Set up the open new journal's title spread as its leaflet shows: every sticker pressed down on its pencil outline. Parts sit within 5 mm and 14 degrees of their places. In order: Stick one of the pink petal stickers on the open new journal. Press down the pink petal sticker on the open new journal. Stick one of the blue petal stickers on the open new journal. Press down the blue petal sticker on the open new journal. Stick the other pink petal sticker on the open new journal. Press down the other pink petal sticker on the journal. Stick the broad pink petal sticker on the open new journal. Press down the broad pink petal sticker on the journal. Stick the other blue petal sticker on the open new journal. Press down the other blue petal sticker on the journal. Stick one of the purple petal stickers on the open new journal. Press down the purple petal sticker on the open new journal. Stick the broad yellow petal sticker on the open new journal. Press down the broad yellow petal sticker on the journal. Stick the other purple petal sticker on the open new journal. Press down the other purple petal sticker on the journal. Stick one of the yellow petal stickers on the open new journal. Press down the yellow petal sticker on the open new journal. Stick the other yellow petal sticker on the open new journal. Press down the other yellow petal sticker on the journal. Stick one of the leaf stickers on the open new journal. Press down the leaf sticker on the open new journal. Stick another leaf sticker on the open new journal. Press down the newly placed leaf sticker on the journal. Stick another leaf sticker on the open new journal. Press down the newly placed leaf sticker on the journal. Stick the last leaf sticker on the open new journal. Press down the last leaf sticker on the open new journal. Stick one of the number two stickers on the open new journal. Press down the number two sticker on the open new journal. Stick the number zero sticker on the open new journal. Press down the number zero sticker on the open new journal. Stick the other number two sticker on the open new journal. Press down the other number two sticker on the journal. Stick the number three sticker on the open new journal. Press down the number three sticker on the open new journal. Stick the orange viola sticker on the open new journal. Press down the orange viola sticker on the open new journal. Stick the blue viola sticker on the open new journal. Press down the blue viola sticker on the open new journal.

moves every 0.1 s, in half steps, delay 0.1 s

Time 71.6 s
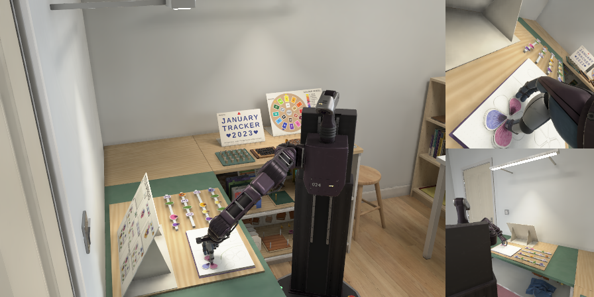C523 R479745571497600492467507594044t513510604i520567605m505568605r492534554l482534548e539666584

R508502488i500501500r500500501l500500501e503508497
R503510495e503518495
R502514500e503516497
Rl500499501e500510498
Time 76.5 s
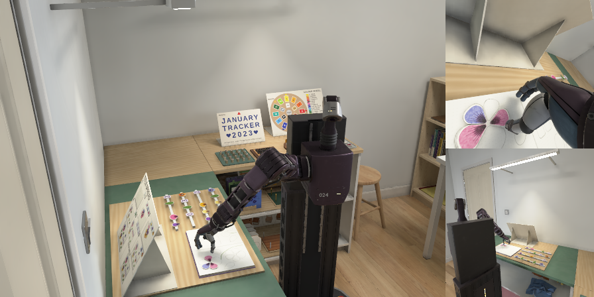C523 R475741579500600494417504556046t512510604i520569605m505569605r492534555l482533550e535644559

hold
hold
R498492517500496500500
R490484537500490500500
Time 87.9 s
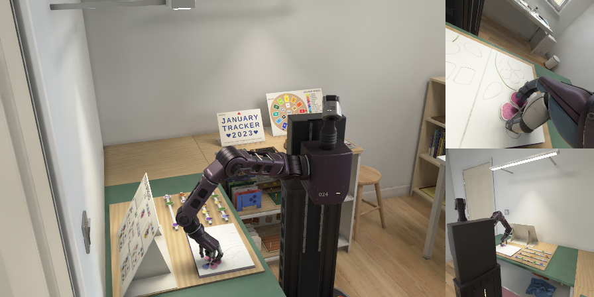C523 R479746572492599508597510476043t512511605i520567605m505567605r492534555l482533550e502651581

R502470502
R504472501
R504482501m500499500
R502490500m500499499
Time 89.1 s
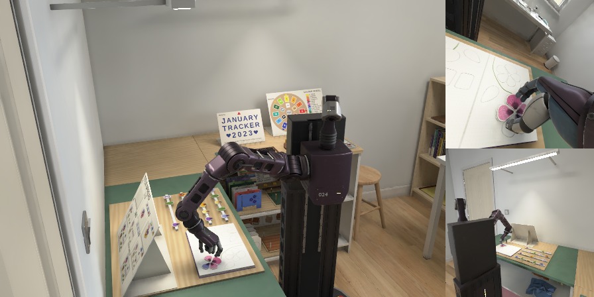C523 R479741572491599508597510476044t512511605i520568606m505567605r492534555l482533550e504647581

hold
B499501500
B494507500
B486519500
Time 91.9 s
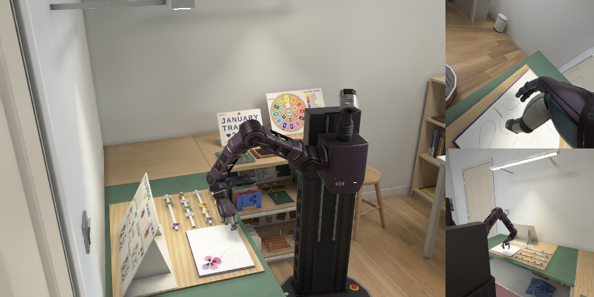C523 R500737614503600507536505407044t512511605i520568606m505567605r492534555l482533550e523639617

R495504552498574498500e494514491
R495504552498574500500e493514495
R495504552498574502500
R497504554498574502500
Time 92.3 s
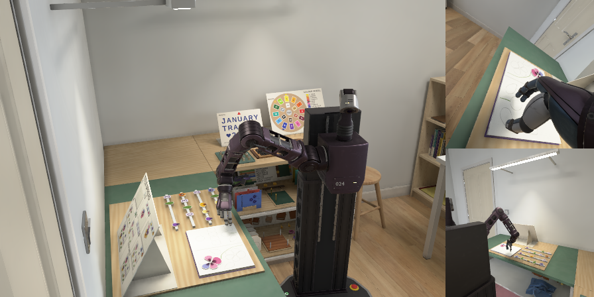C523 R499738625506600502484503401044t512511605i520568606m505567605r492534555l482533550e522640618

R498506556496574501500e488518501
R497508554497574503500e487524497
R495510554498574502500
R497512552498572502500
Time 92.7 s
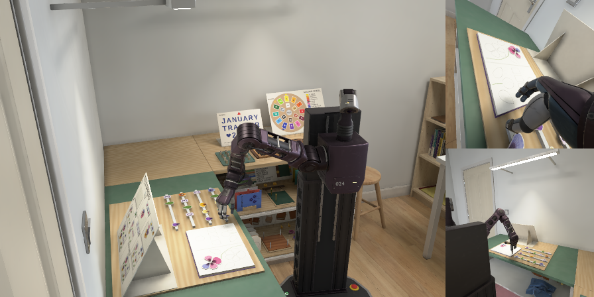C523 R498740636505600497436501423044t512511605i520568606m505567605r492534555l482533550e520643619

R498514549498570502500
R499516543498560502500
R499516533500548502500
R501514522500532502500e492520493
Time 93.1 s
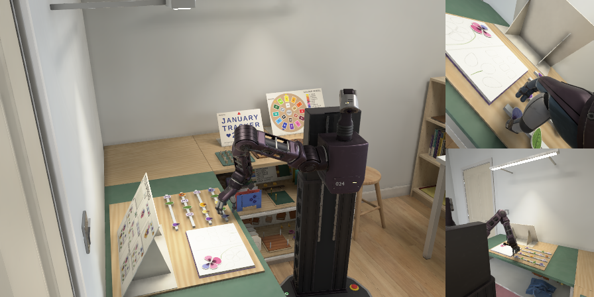C523 R497743645502600494409499459044t512511605i520568606m505567605r492534555l482533550e517646622

R501510512500520502500e494520491
R501506506500510502500e496514493
R503504503500506502500
R502502502
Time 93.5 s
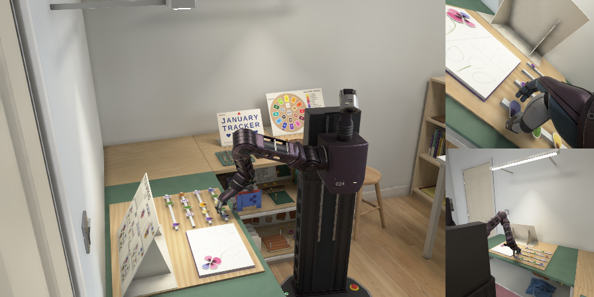C523 R497745648500600494404498472044t512511605i520568606m505567605r492534555l482533550e516649621

R502500500500502500500
hold
hold
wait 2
R496504499
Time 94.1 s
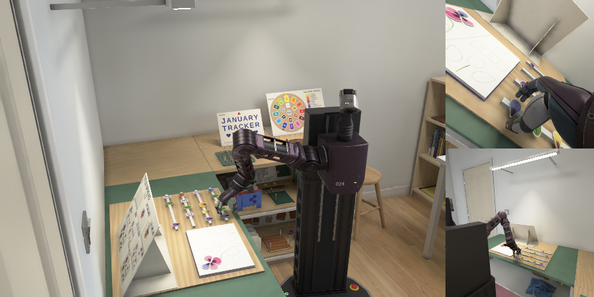C523 R497745648500600494404498474044t512511605i520568606m505567605r492534555l482533550e516649621

R490510500502498500500
R492516500
R496516499
R500510500
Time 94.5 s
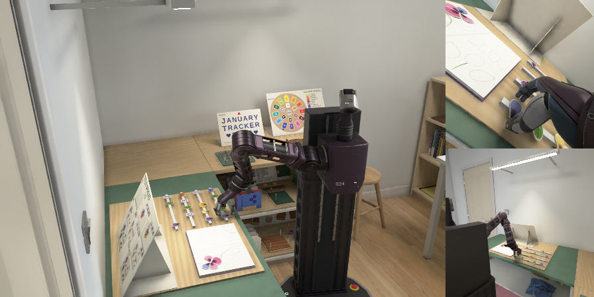C523 R495748648500600495404499473044t512511605i520568606m505567605r492534555l482533550e515651621

R502504500
hold
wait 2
R502498500t500505500i500494500m500495500
hold
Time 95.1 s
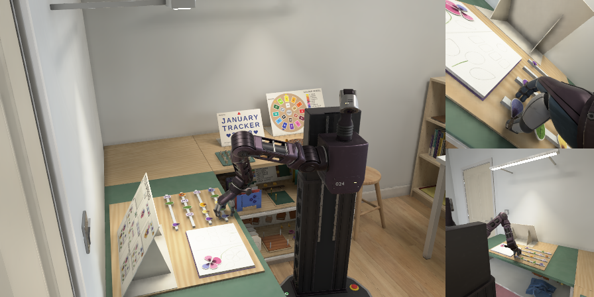C523 R495749648500600495404499473044t512511605i520568606m505567605r492534555l482533550e515652622

R502498500498498500500t500505500m500495500
Rt500501500m500499500
Rt500502499i500498499r500500499l500500499
Rt500503499i500497499m500498499r500500498
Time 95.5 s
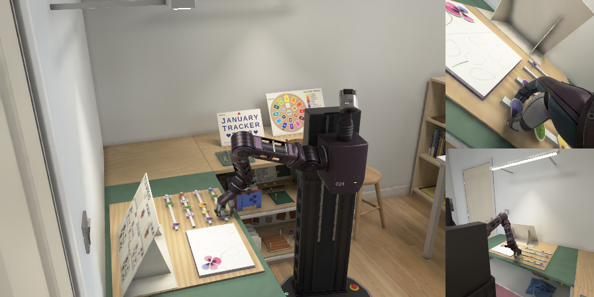C523 R495749648500600494404498472036t512515605i520563606m505563605r492534555l482533550e514652622

Rl500500498
R502498500m500498500l500501499
R502494500m500499500
R502488500t501504500r499500499
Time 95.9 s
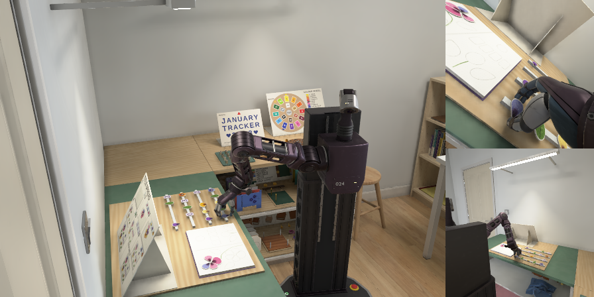C523 R495748648500600494404498472035t512515604i520562605m505562605r492534553l482533548e514652622

R502482500l500500499
R502480500
hold
hold
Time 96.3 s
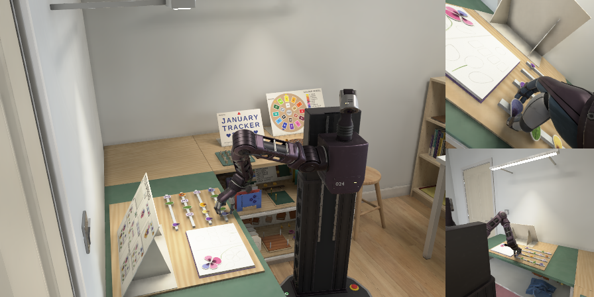C523 R495745648500600494404498472035t513515604i520562605m505563605r491534552l482533547e516650621

R502498500
hold
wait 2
R498490482500504500500
R492482463498506500500
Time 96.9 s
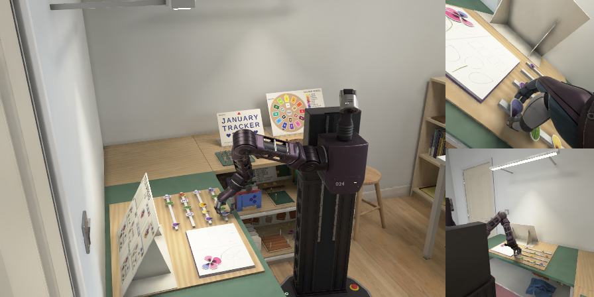C523 R495745648500600494404498472035t513515604i520562605m505563605r491534552l482533547e516650620

R486478436496510499500
R479480412494512499500e541452471
R474484389492516500500e546456466
R471488375491518498500
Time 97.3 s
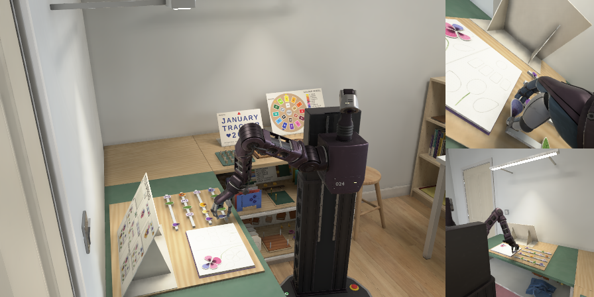C523 R491741634500600491402498480035t513515604i520562605m505563605r491534552l482533547e522642615

R470494369489520498500
R469496366489520498500
R469498366490520500500e536508447
R467500366490518500500e534516448
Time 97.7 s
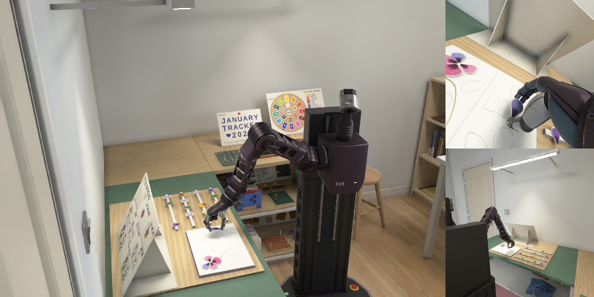C523 R484740607500599484400499494035t513515604i520562605m505563605r491534552l482533547e532638605

R470502369490518500500e531530444
R471506375490518500500e530540442
R475512393490516502500t499503500i499498500e523546448
R480516416492512502500
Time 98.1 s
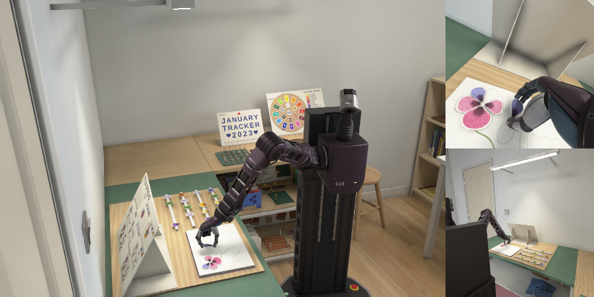C523 R477741581497597478400499507035t513515604i520562605m505563605r491534552l482533547e539643594

R487518441494508501500
R492516463496506501500
R496514482
R499510496
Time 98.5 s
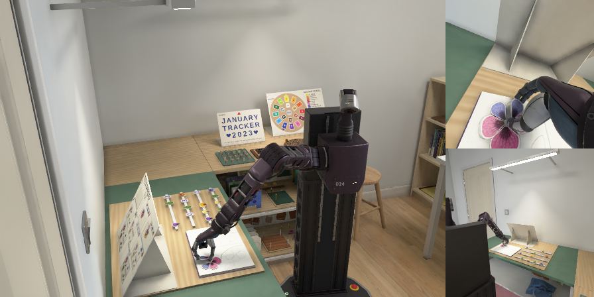C523 R474745570496597475401499512035t512515605i520562605m505563605r491534552l482533547e541651587

R500508502
R503506503
R502502502
hold
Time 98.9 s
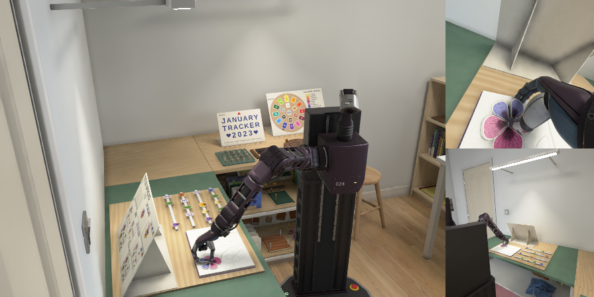C523 R474747569495597475401498513035t512515605i520562605m505563605r491534552l482533547e541653586

hold
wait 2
Rt501502500i500499500
Rt499500500i500499500m500499500
Rt500498500i500502500m500502500
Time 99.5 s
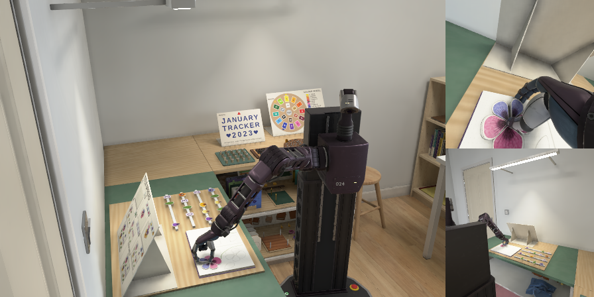C523 R474747569495597475401499513035t512515605i520562606m505563605r491534552l482533547e541653586

Rt500496500i500504500m500504500
Rm500504500
hold
Rt500496500
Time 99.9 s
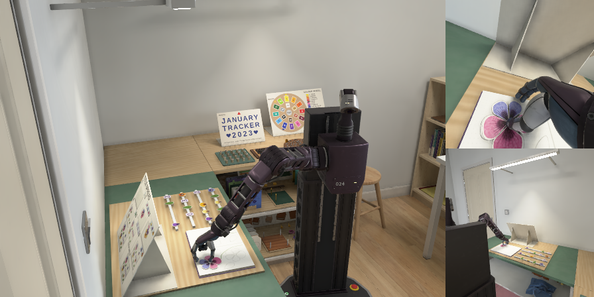C523 R474747569495597475401498513040t512514605i520566606m505567605r491534552l482533547e541653586

hold
R502496502t500495500
R502490502
R502488502t500494500
R502488502t500499500i500501500r500500501l500500501
R502490502t500502500r500500502
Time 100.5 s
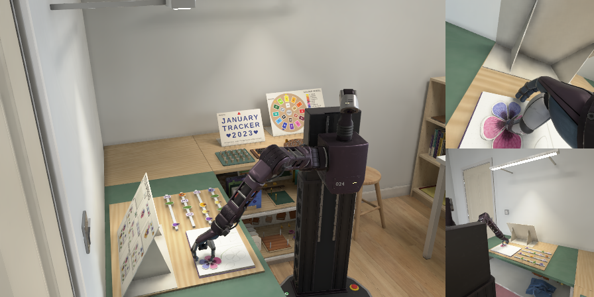C523 R474746569495597475401498513045t512509605i520566606m505567605r491534552l482533547e541652586

R500492500
Rt501502500r500500502l500500501
Rl500500501
R502498502
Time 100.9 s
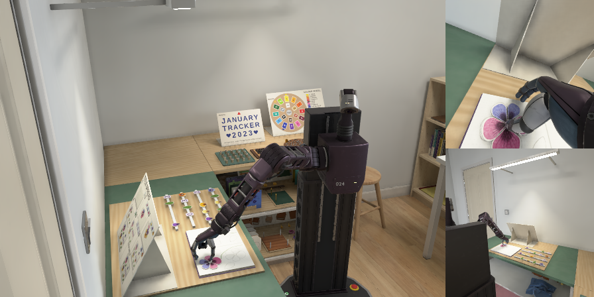C523 R474744569495597475401498513043t512511605i520567606m505567605r491534555l482533549e541651586

Rt500501500l501500501
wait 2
R512498497499500494500
R521500493497500488500
R527502490499500484500
R527504490499500484500
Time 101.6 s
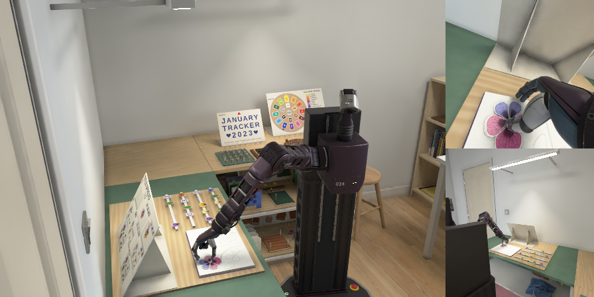C523 R476744568499597474401502513043t513511605i520567606m505567605r491534555l482533550e541650588

R517508492
R508514498499500496500
R502512502
hold
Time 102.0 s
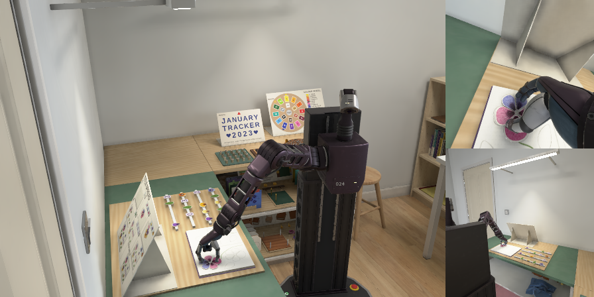C523 R479746567505596473401509513042t513511605i520567606m505566604r491534555l482533550e539649589

R502498502
R502486502m499501502
R502474500
R502468502
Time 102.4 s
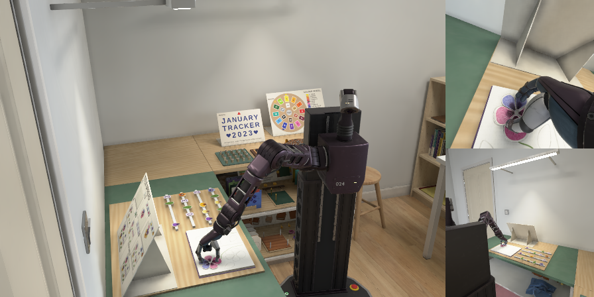C523 R479745567506596473401510513043t513511605i520567606m505567605r491534555l482533550e539648590

R504474501
R502486502m500500499
R502494500
hold
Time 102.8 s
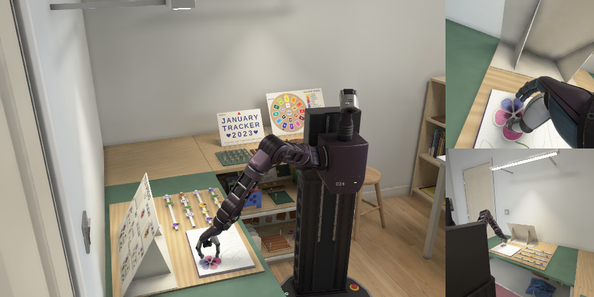C523 R479740567506596473401510513043t513512605i520567606m505567606r491534555l482533550e540645591

hold
hold
R502490518500498500500t500503500i500498500m500499500
R500484537502494502500t500509499i500495499m500496499r500500499l500500499
R499480564505490503500t500504500i500498500m500498500r501500500l500499500
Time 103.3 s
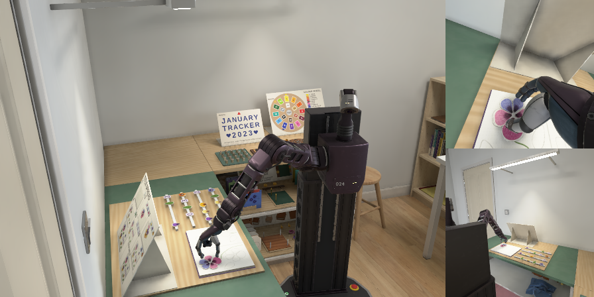C523 R479740567506596473401510513043t513512605i520567606m505567605r491534555l482533550e540644592

R500484586507486503500t500499500i500501500
R499490609509484504500m500501501r500500501l500500501
R498498623510482506500e458474572
R499504627510480506500t500498500
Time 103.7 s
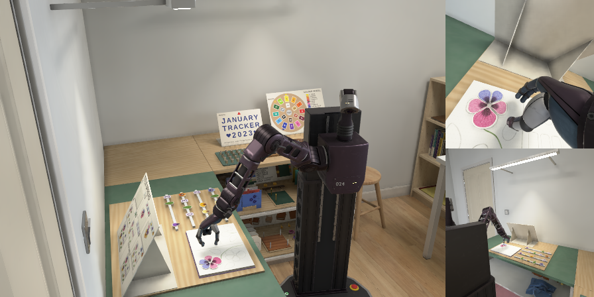C523 R479737584506597478400507504038t513515604i520565605m505565605r492534555l482532550e536637601

R500508631511480506500
R499508629511480506500e463500557
R501510627510480508500e469514529
R500512625510482508500e469532509
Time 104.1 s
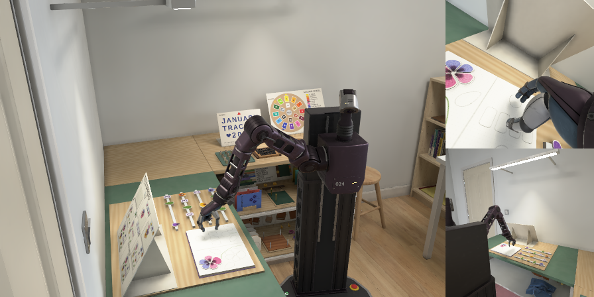C523 R479738611505599486401503490040t512513604i520566605m505566605r492534556l482533550e528634616

R501516618510482506500e466546501
R501520600507484505500e464554502
R501522582505488505500e463552510
R500520555505494505500e472538514
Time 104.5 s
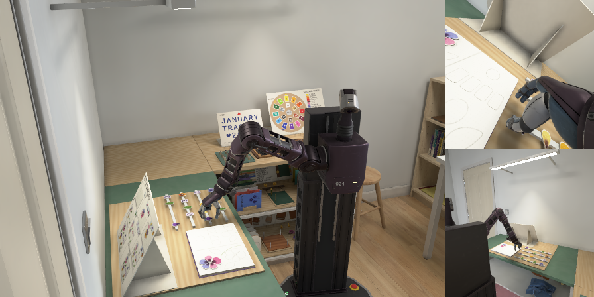C523 R479741635502600492403500477040t512513604i520566605m505566605r492534556l482533550e521642617

R501516533503496503500
R501510516
R502504508
hold
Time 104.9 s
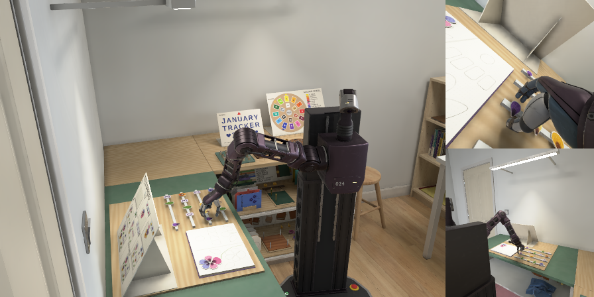C523 R479745643500600494404498473040t512513604i520566605m505566605r492534556l482533550e517648620

hold
hold
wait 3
R496504499502498500500
R490510500
